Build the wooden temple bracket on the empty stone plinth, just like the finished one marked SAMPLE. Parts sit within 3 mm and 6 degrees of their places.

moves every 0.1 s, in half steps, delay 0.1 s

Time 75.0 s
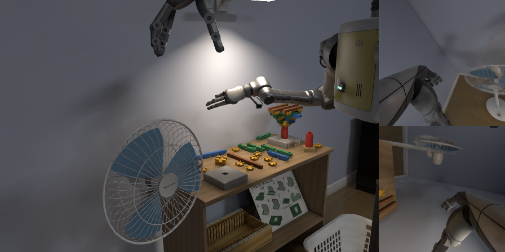C515 R534572608434552555430484430103t509490633i526612635m506613635r489543572e670561600 L499496406500600500600500498104t509510633i525388635m506387635r489387631e592448346

R643606527419554452500
R632580513431550459500
R619560504443546462500
R599542498454538468500
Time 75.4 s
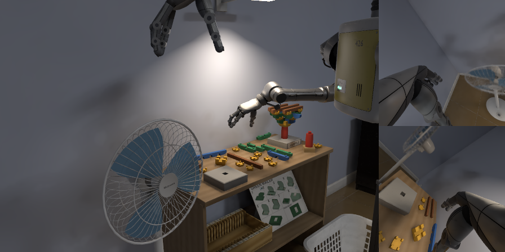C515 R566597614477593527405484474103t509490633i526612635m506613635r489543572e687554596 L499496407500600500600500498104t509510633i525388635m506387635r489387631e592448346

R578528497463530475500
R556516495475524483500
R536508496486514488500
R517502497494506495500
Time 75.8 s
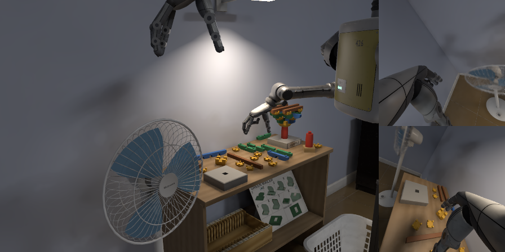C515 R583604612498600503400498500103t509490633i526612635m506613635r489543572e695549593 L499496407500600500600500498104t509510633i525388635m506387635r489387631e592448346

hold
hold
hold
hold
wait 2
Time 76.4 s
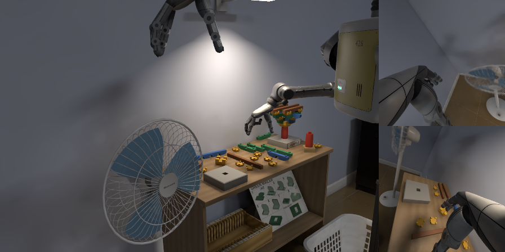C515 R585605612500600500400500502103t509490633i526612635m506613635r489543572e695548593 L499496407500600500600500498104t509510633i525388635m506387635r489387631e592448346

R503496499
hold
hold
R510498512t500503501i500499500m500499500
R520498528t501506501i500495501m500496500
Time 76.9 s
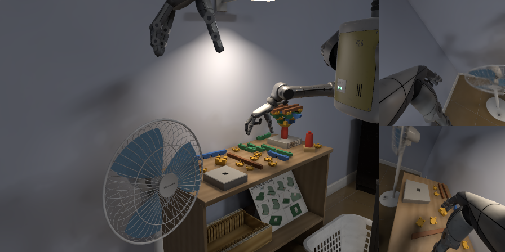C515 R586605612500600500400500502103t509490633i526612635m506613635r489543572e696548593 L499496407500600500600500498104t509510633i525388635m506387635r489387631e592448346

R534502548t501509500i500492500m500492500
R543506566500498500500t502510500i500491500m500490500
R554510579500494500500t502510500i500490500m500489500
R561512587500492500500t502510500i500490500m500490500e508456515
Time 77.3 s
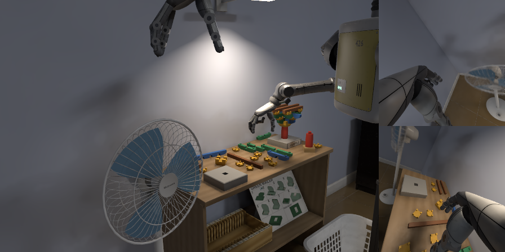C515 R593606624500600500400500501085t510501634i526602635m506603635r489543572e698541595 L499496406500600500600500498104t509510633i525388635m506387635r489387631e592448346

R568510588500492500500t502510500i500490500m500490500e507490499
R572506583500494500500t502510500i500490500m500489500e509502491
R581502574503492499500t501504500i500495500m500489500e509494496
R587498568503492499500t501503500i500495500m500495500e507504490
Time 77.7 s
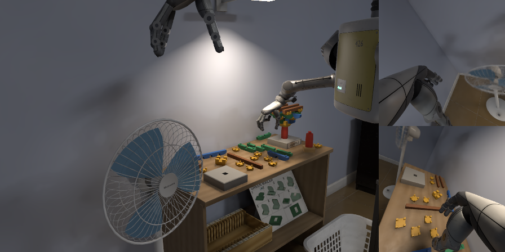C515 R607608642500600499400500495060t512513634i526589636m506590635r489543572e700536596 L499496407500600500600500498104t509510633i525388635m506387635r489387631e592449346

R595500557501492498500t500503500i500496500m500497500e509518482
R600506546500492500500t500499500i500499500e511512483
R605510537500492500500t500505500i500497500m500496500r500500499e514502485
R607512532501494498500t500501500i500499500m500499500r500501500
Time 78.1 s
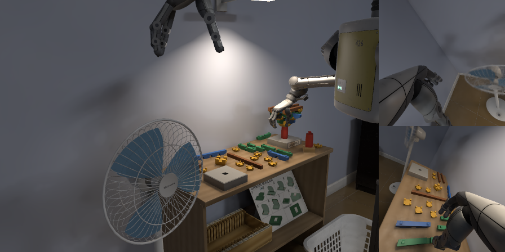C515 R627609654499600500401499489054t513515634i526586636m506585635r489543572e702538593 L499496407500600500600500498104t509510633i525388635m506387635r489387631e592448346

R607514527501492498500t500503500i500498500m500499500r500501500
R609514524499492497500t500500501i500500499m500501500r500500501
R605514522499492497500t500501500i500500499r500499500
R601514522501494498500t500499500i500501500
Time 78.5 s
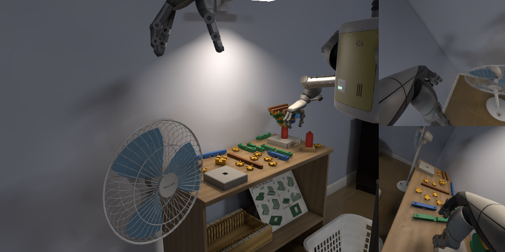C515 R650612660499600499401499484050t513517634i526584635m506584635r489544572e704538590 L499496407500600500600500498104t509510633i525388635m506387635r489387631e592448346

R589514518501494498500t500500499
R575514515501494498500
R553514511
R535514506
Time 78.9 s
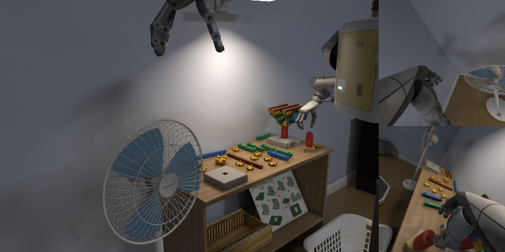C515 R667615664499600500402499480051t513517634i526585635m506584635r489543571e703539591 L500496407500600500600500498104t509510633i525388635m506387635r489387631e592448346

R517508502
R507502499
hold
R501498498500498500500
hold
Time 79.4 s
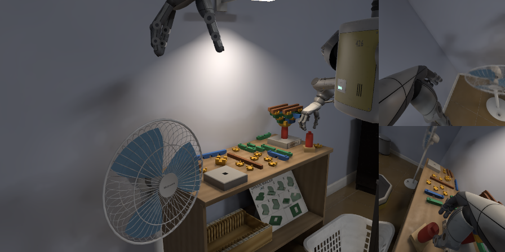C515 R670617665500600500402500479051t513517634i526585635m506584635r489543571e702540592 L499496407500600500600500498104t509510633i525388635m506387635r489387631e592448346

hold
hold
R504500500500488500500t499496500i500503500m500504500
R507502499501476498500t499495500i500505500m500506500
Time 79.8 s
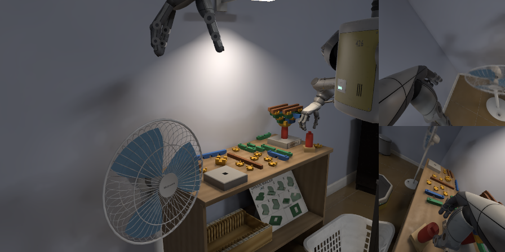C515 R670617665500600500402500479051t513517634i526585635m506584635r489543571e701540593 L499496407500600500600500498104t509510633i525388635m506387635r489387631e592448346

R503506499501480498500
R501510498
R503518499
R503524499
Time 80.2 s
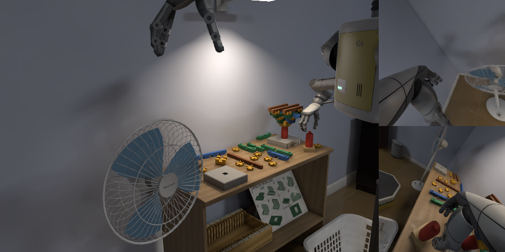C515 R671619665500600500406500467060t512513634i526590635m506590635r489543571e698540596 L499496407500600500600500498104t509510633i525388635m506387635r489387631e592448346

R501528498
R501528498
R501530498
R501528498
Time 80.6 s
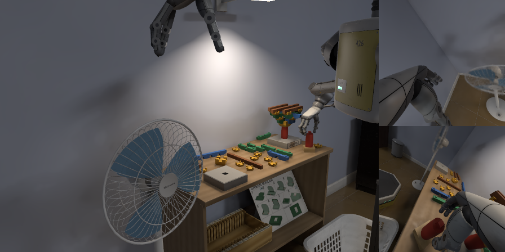C515 R671625665500600500406500467061t512513634i526590635m506590635r489543571e694543597 L499496407500600500600500498104t509510633i525388635m506387635r489387631e592448346

R501520498
R501510498
R502502496500500500500
hold
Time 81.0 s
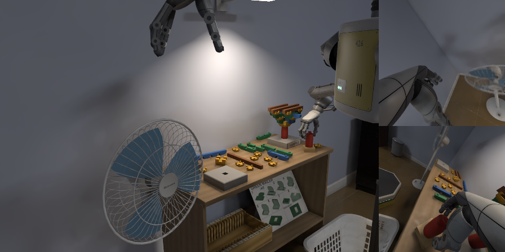C515 R671630665500600500406500467061t512513634i526590635m506590635r489543571e691546598 L499496407500600500600500498104t509510633i525388635m506387635r489387631e592448346

R503498499
hold
hold
Rt500503500i500498500m500498500
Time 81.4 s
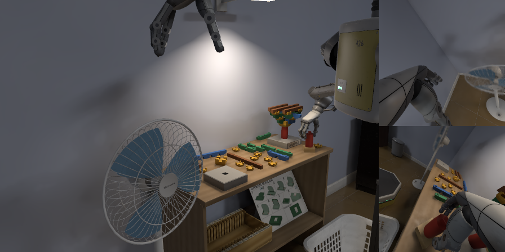C515 R671630665500600500406500467061t512513634i526590635m506590635r489543571e691546598 L499496407500600500600500498104t509510633i525388635m506387635r489387631e592448346

Rt501506500i500495500m500495500
Ri500495500
Rt501505500i500495500m500495500
Ri500495500m500495500
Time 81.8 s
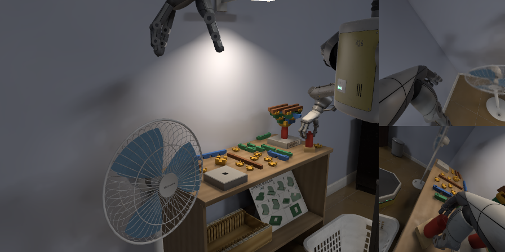C515 R671630665501600500406500467052t513517634i526586635m506586635r489543571e691546598 L499496407500600500600500498104t509510633i525388635m506387635r489387631e592448346

Rt500503501i500495500m500495500
Rt500503501i500495500m500495500
Rt501503500i500495500m500495500
Rt501505500i500495500m500495500
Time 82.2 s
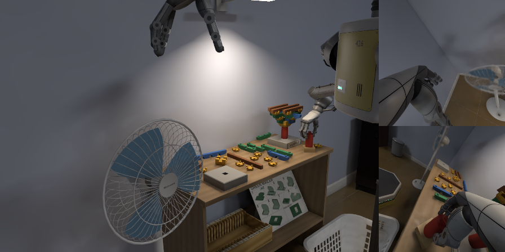C515 R671630665501600500406500467042t514521634i526580635m506580635r489543571e691546598 L499496407500600500600500498104t509510633i525388635m506387635r489387631e592448346

Rt501505500i500495500m500495500
Ri500495500m500495500
Rt500499500i499500500m501495500
Rt501508498i499497499m500497499r500501499
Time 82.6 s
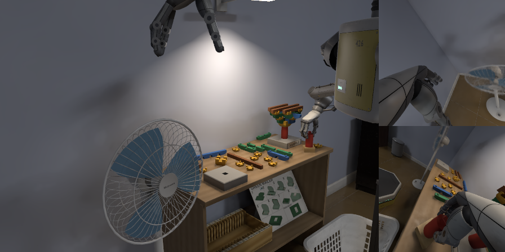C515 R671630665501600500406500467034t514524635i526575636m506574636r489543571e691546598 L499496407500600500600500498104t509510633i525388635m506387635r489387631e592448346

Rt502517496i499493498m500495497r500500497
R501496498t502518496r500500497
R501486498t501516497m500494498r500500497
R502472496t501515497i499492498m500493498r500500497
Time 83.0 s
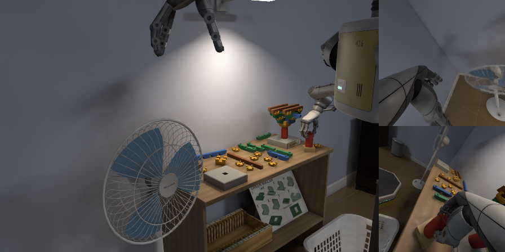C515 R671630665501600500406500467032t515526634i526575635m507574635r489543568e691546598 L499496407500600500600500498104t509510633i525388635m506387635r489387631e592448346

R500458496t501515497r500500497e527474496
R493450492500498500500t501515497r500500497
R466450474500490500500t501517496i499491498m500492498r500501497
R438456455499482502500t502520495i499490498m499491497r500501497
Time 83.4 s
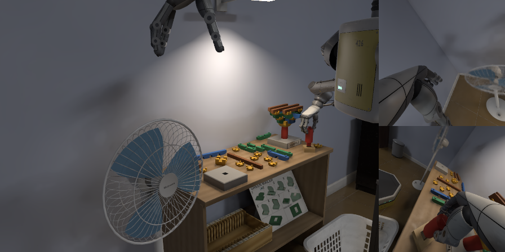C515 R670621664501600500406501466032t515526634i526574635m507574635r489543565e696541597 L499496407500600500600500498104t509510633i525388635m506387635r489387631e592448346

R419464443499478502500t502522494i499489497r500501497
R411472437499478502500t502522494m499491496r500501498
R409480436499478502500t502521494r500501498
R408482438499476502500t502521494m500491497r500502499
